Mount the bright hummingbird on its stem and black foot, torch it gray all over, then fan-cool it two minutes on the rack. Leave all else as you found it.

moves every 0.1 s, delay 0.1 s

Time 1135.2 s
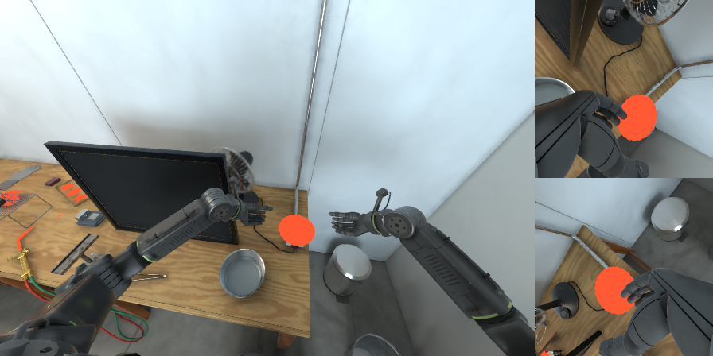C542 R553629343412528539541587528060t512503604i518575605m504575605r490576602l477578591e605606248 L495629350594529518534413464060t513497604i518425605m504424605r489424602l477426592e405610285 E509541

B501491500
hold
hold
hold
hold
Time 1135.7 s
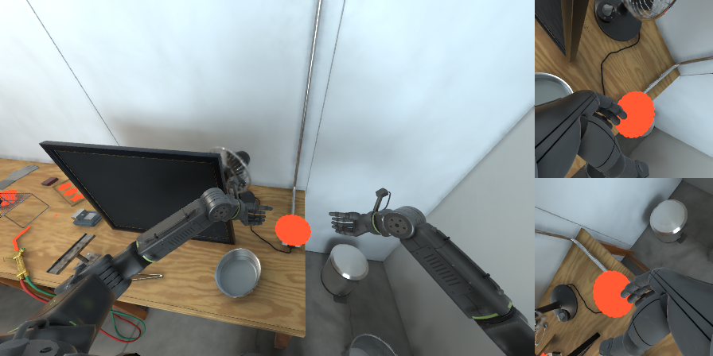C542 R553629343412529539541587528060t512503604i518575605m504575605r490576602l477578591e607606248 L495629350594529518534413464060t513497604i518425605m504424605r489424602l477426592e406610285 E509541

hold
hold
R500503499e499504501 L500503499e501504501
R499510499e499511501 L499510499e501511501
R499519499e499520501 L499519499e501519501
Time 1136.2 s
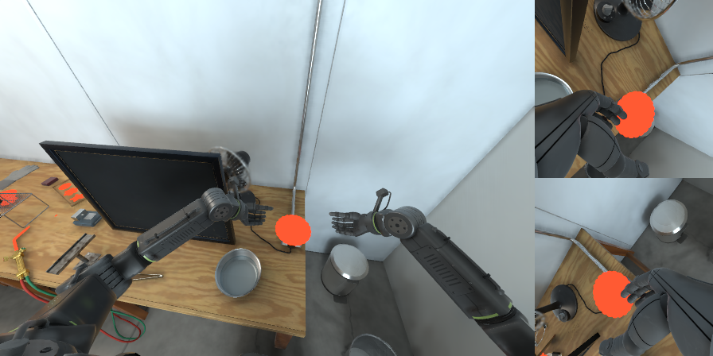C542 R553629343412529539541587528060t512503604i518575605m504575605r490576602l477578591e606606248 L495629350594529518534413464060t513497604i518425605m504424605r489424602l477426592e406610285 E509541

R499528499e499527501 L499528499e501526500
R500533499e498531500 L500534499e501531499
R500534499e498532500 L500535499e501532499
R500532499e499531501 L500532499e501531500
R499530499e499530501 L499530498e501530500
